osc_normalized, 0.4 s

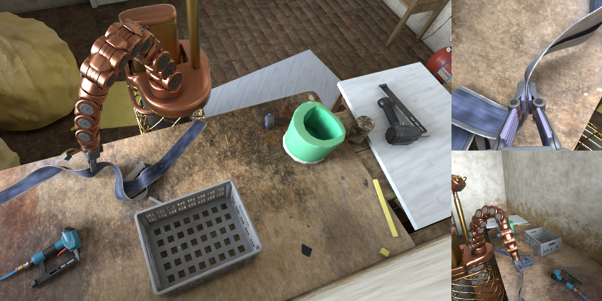R 357 -413 69, 19 -26 -95, -93 -37 -9, 2. Camera 1072 -103 1236, -46 20 -87, 34 94 4

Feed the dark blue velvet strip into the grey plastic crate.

[-0.001, 0.000, 0.264, 0.000, 0.000, 0.000, 1.00]
